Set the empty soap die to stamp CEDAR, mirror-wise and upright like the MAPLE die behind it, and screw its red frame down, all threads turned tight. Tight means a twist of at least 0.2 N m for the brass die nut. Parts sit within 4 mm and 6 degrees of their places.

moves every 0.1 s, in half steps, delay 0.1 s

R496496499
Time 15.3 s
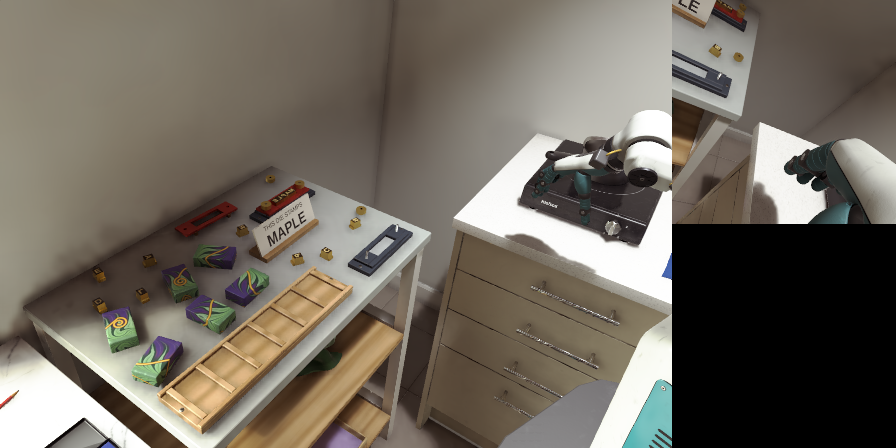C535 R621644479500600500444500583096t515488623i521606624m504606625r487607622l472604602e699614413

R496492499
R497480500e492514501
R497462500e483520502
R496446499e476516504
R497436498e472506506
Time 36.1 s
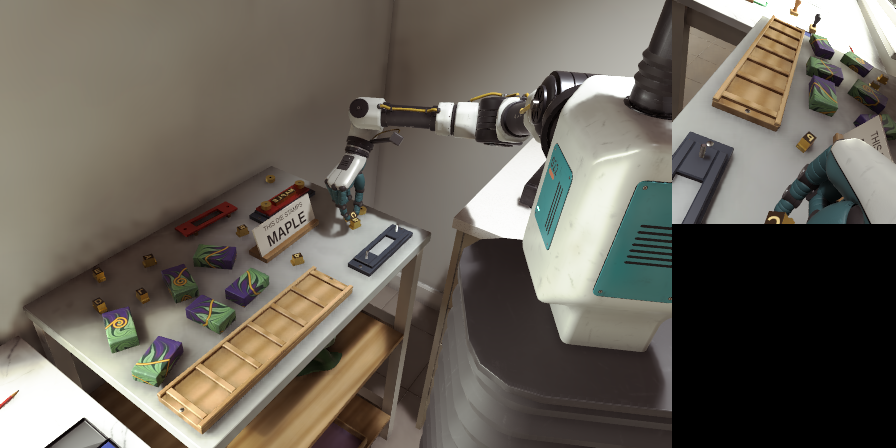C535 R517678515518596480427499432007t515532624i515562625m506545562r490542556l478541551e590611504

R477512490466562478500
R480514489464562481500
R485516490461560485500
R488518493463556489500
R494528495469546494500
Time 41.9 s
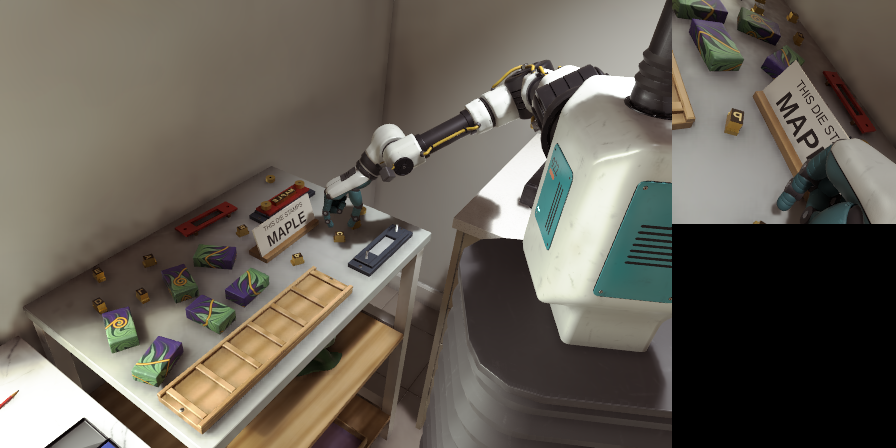C535 R511682511500600496400500494019t515523624i515570625m506543574r490540566l479539559e605596509

R500500490549500503500
R497500490555500505500
R498510493550500504500
R499522494539500503500
R498522496523500500500
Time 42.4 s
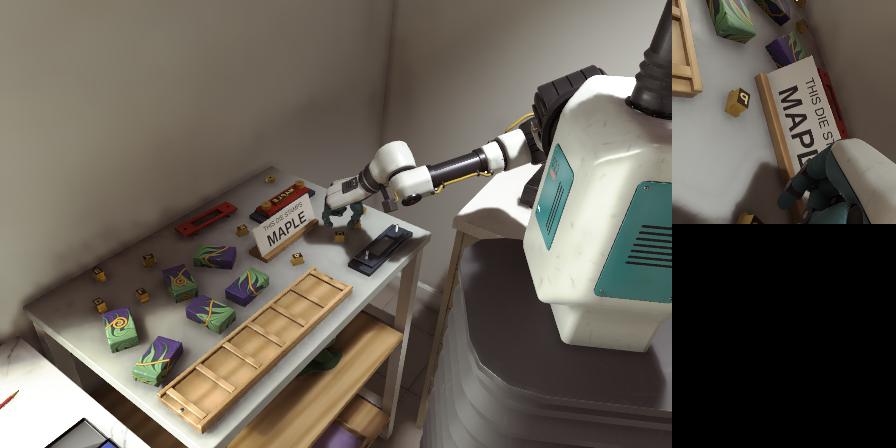C535 R511683511497595533400499494019t515523624i515571625m506543574r490540566l479539559e614619496

hold
hold
hold
hold
R500498497
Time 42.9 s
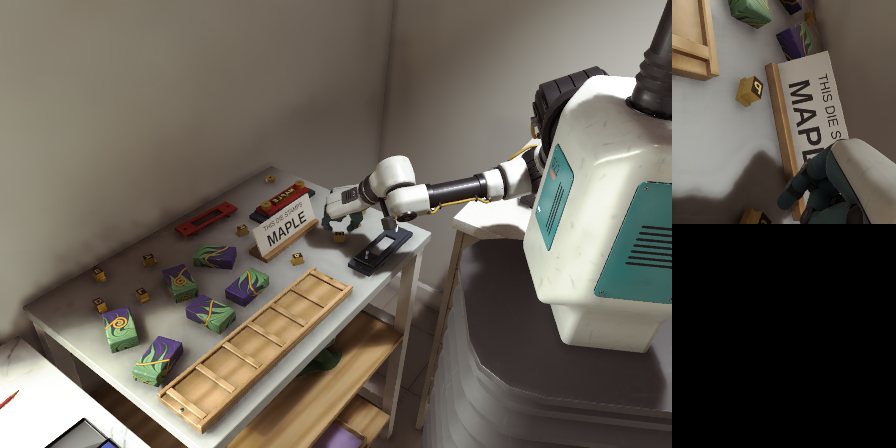C535 R510686511497591542400500494019t515523624i515571625m506543574r490540566l479539559e614628487

hold
R498500496
hold
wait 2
R498504499
R498512499503500500500
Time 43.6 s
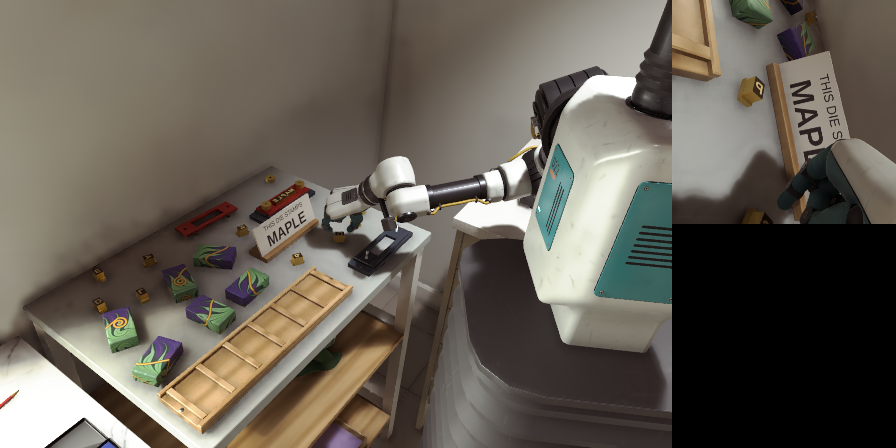C535 R510686511497591542400500494019t515523624i515571625m506543574r490540566l479539559e614629487

R498520499
R498520499
R498512499
hold
hold
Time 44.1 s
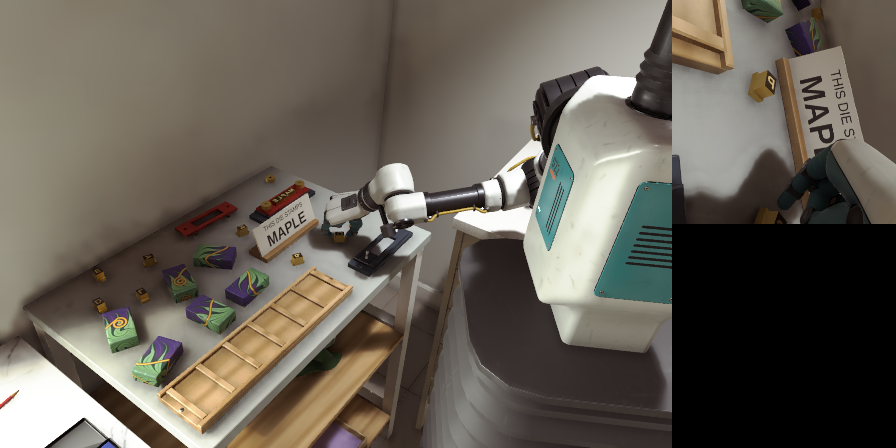C535 R510690511497590543400500494019t515523624i515571625m506543574r490540566l479539559e614633483

hold
R500498497
Rt500511500i500489500
hold
Rt500505500i500494500
Rt501504499i501496499m500500499r500500499
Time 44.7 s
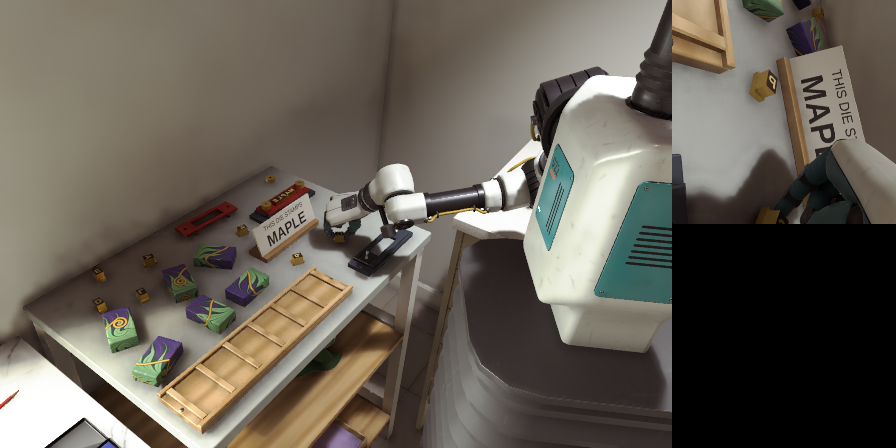C535 R510690511497590543400500494008t515530625i515564626m506543574r490540566l479539559e614633483

Rt502510496i502490496m500500497r501500497l500500498
Rt502516495i503485495
R501484498500502500500t501515495i502486495m500500497r500500497l501500497
R504460498500508500500t501515495i502485495m500500497r500500497
R520444498500520500500m500500497r500500497l501501498
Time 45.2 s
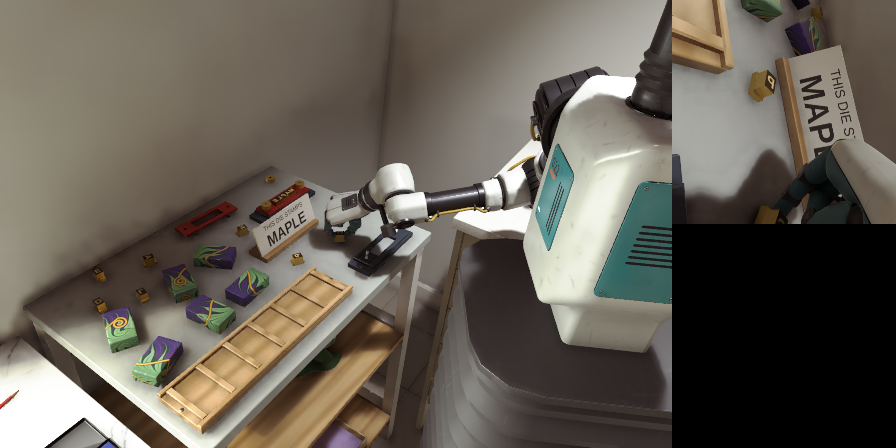C535 R511689511498590543400500495006t515532624i516562625m506544571r490540563l479539557e614632483

R543444494500536500500m500500497r500500497l500500498
R569456491501548498500m500500497r500500497l500500498
R584464487501554498500
R591470488500558500500m500500497r500501498l500501498
R596478489500562500500
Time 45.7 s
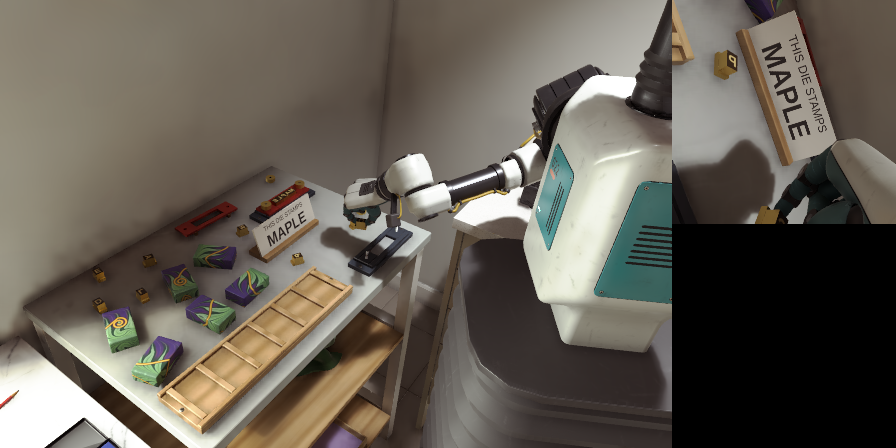C535 R525678509512590541404500527006t515532623i516562625m507544567r491540559l479539554e620620492

R580494492500556500500m500500497r499501498l500501498
R552516495501542498500
R524524496500526497500
R507516495m500501499r500502499l500501499
R500504497
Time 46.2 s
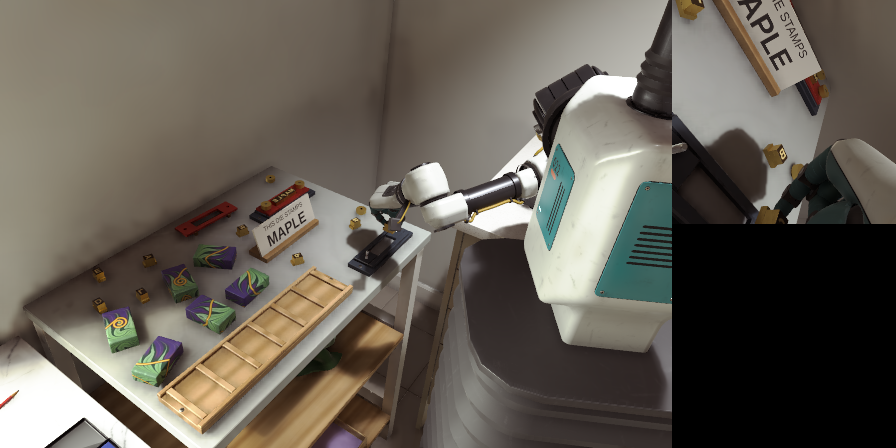C535 R540680508525591534419500559006t515532623i516562625m507544563r490541557l478541551e626621487

hold
hold
hold
hold
R497500498502500501500
R497504498504500501500
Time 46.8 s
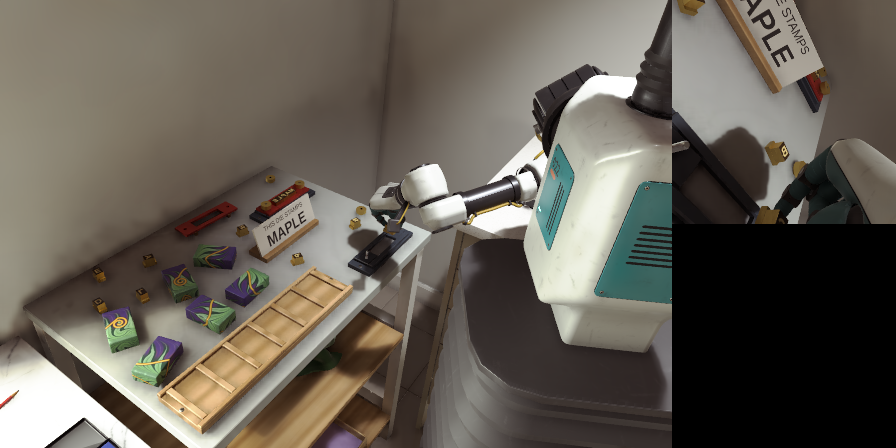C535 R540680508525591534419500559007t515532623i516562625m507545563r490543556l478542551e626623486

R498508499504498501500
R498510499504498501500
R498510499
R498510499
R498508499
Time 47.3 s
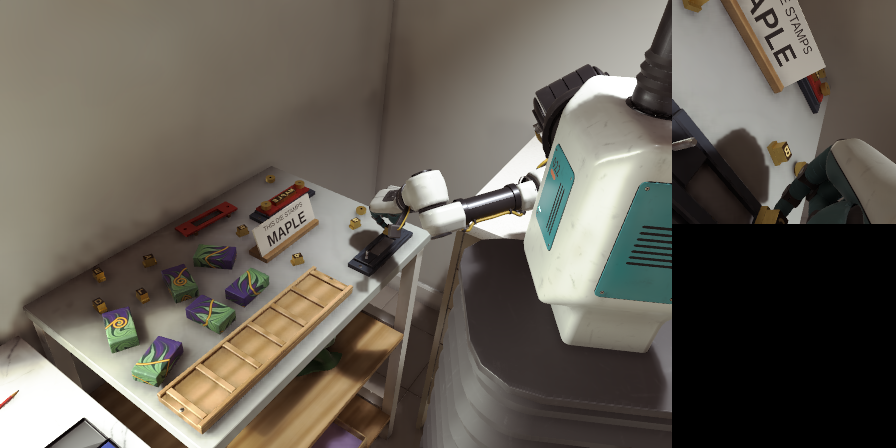C535 R540682508524590537419498559007t515532623i516562625m507545563r490543556l478542551e627627481

R497508500
R496508499
R498510499
R498508499
R500508500
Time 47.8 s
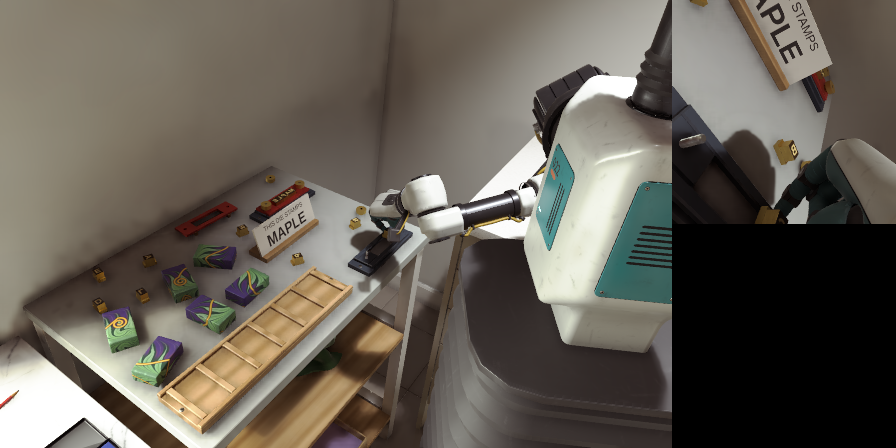C535 R540685509524590537419498559007t515532623i516562625m507545563r490543556l478542551e627629479

R500508500
R500508500
R498506499
hold
hold
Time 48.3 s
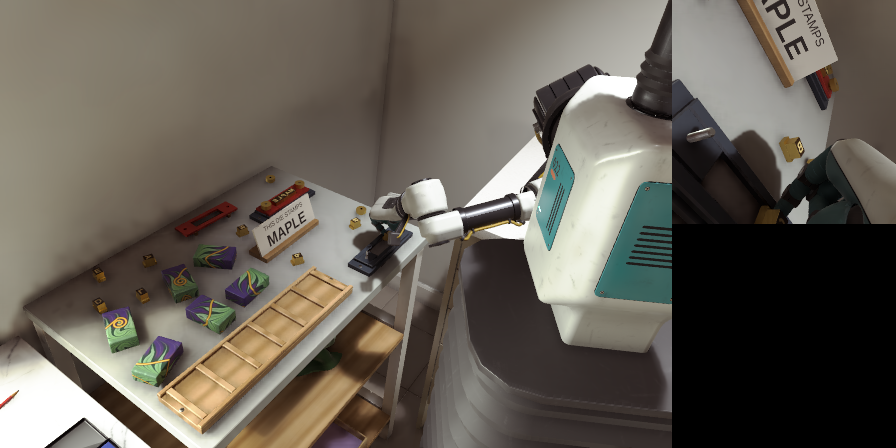C535 R540687509524590537419498558007t515532623i516562625m507545563r490543556l478542551e628630477

hold
R498500499t501507498i501492498
Rt500501500i500500501
Rt500498500i500502500
Rt500496500i500504500
Rt500494500i500506499m500500502r500499502l500499501
Rt500492501i499507500m500499507r500497503l501498505
Rt501492501i500506500m500499509r500498506l500499504
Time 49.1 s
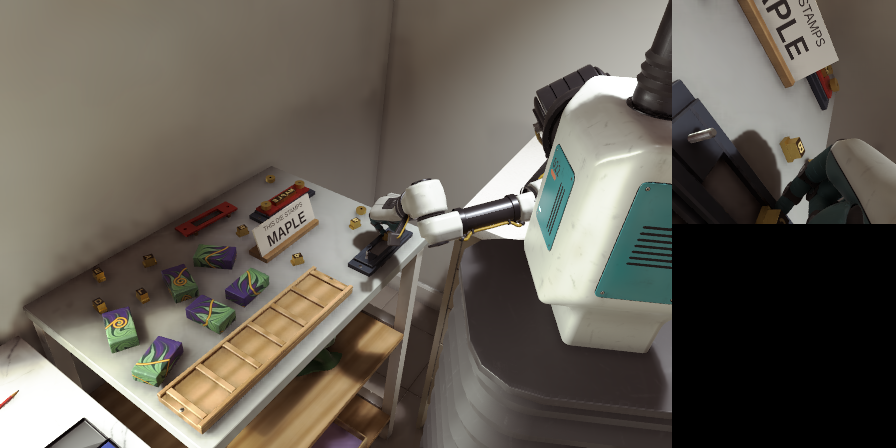C535 R540687509524590537419498559012t515529623i516566625m507545563r490542556l478541551e628630477

Rt501492501i500502500m500499507r500499504l501498504
R498486499500502500500t501496500m500500505r500500503l501499504
R498464499499504502500t500501500r500500502l501499504
R498448509498512503500r500500502
R499450524495526503500r500500502
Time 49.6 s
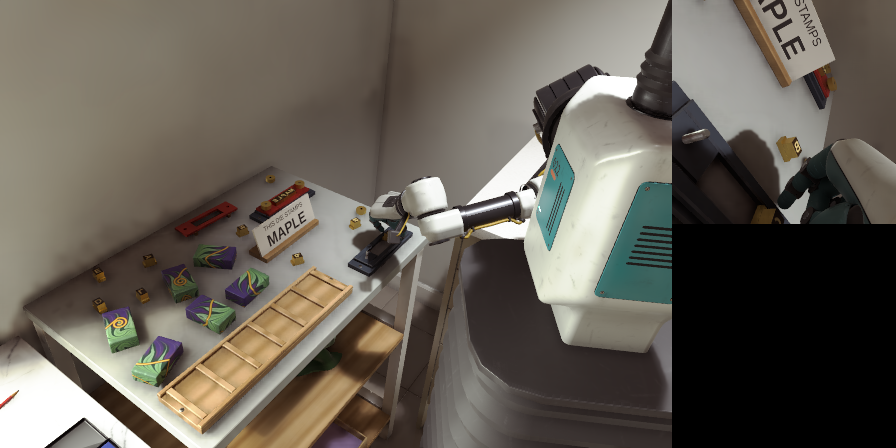C535 R540685509524590536420498560022t515521624i515572625m507543573r490540563l479539558e628628480

R500462533492536504500r500500502
R498472532492538504500r500500502
R499480520495528503500
hold
hold
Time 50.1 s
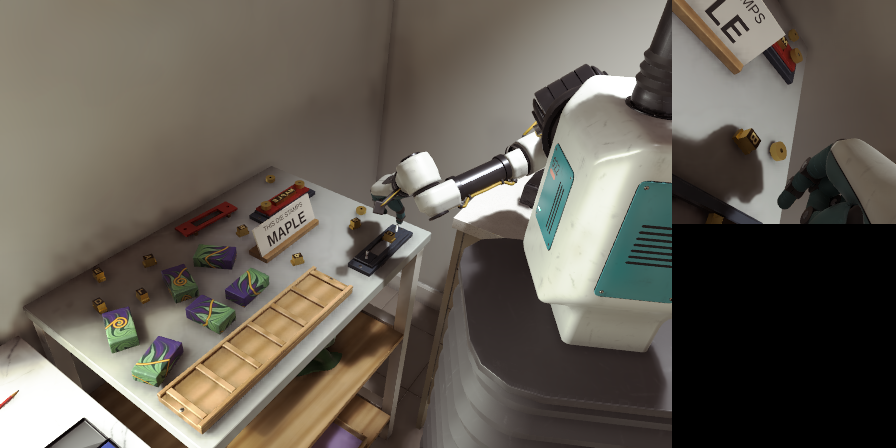C535 R541677515528593525436499577020t515522624i515572625m507544574r490540566l479539559e621613497

hold
R497498498
hold
hold
hold
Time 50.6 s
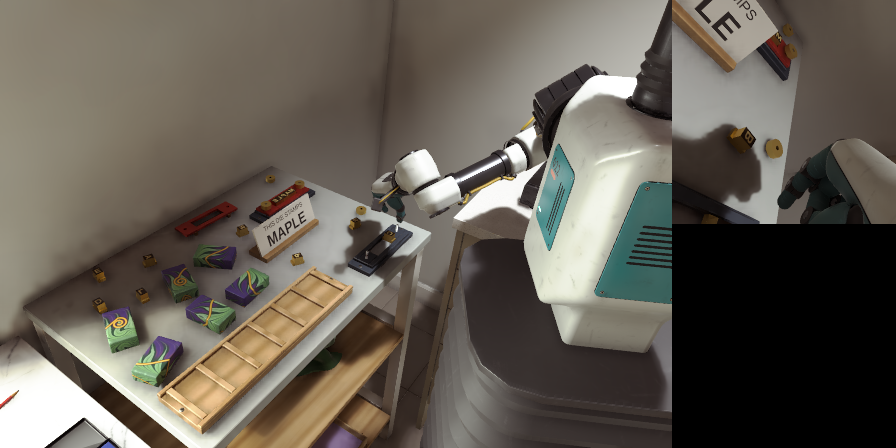C535 R541677515528593524437499578020t515522624i515572625m507544574r490540566l479539559e620611498

hold
R497498498
hold
R496500499
hold
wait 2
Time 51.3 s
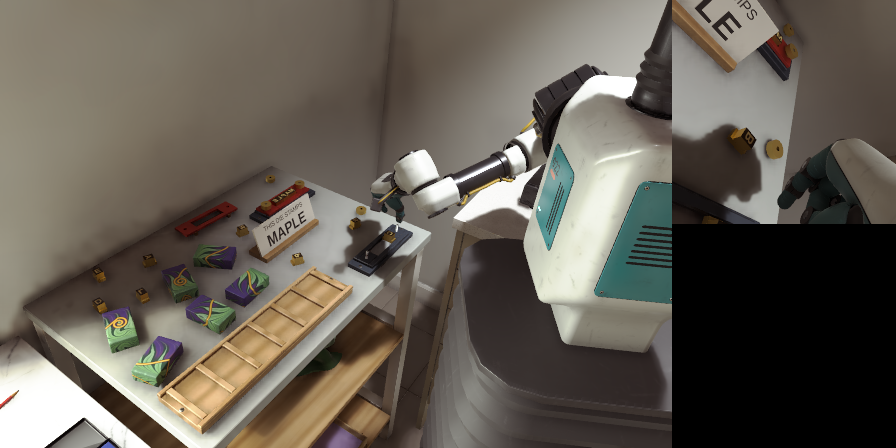C535 R541677516528593524437499578020t515522624i515572625m507544574r490540566l479539559e620612497

hold
B502500506
B507501517
B512503531
B516504543
R491498495 B521505555
B525506565
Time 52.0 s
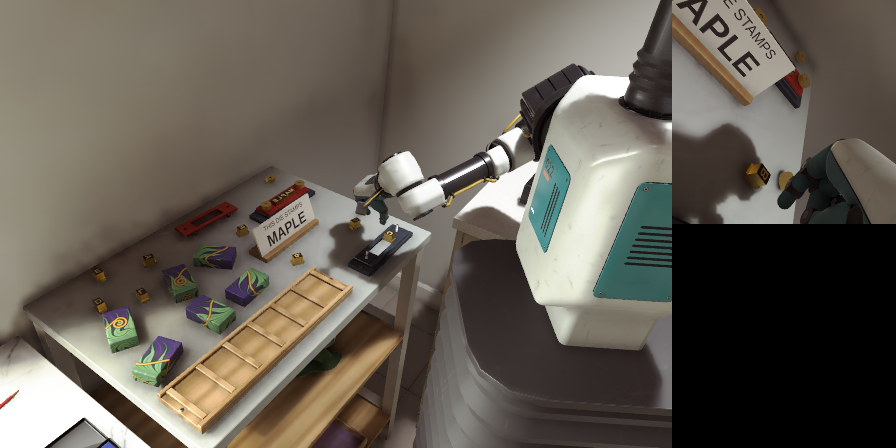C535 R527677511526593526432499573020t515522624i515572625m507544574r490540566l479539559e607613498

B527508572
B528508576
B530508580
B531509583
B530509581
